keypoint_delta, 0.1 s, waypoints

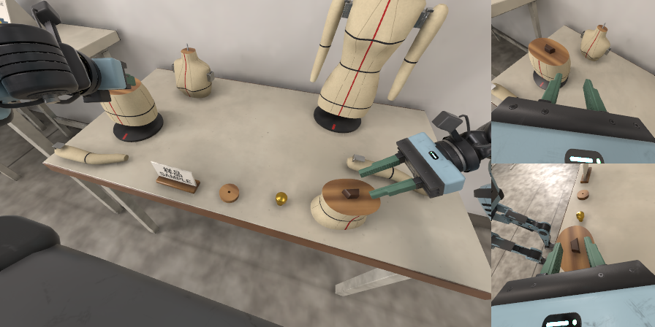R 261 348 227, -81 59 -4, -6 0 100, 42. L -284 233 422, -9 56 83, 99 1 11, 42. Base. Head 17 51. Camera 479, 0 78 62, 100 0 0

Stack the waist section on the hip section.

R488519500499500500500501500 L499500501500501500500501499 B500500500
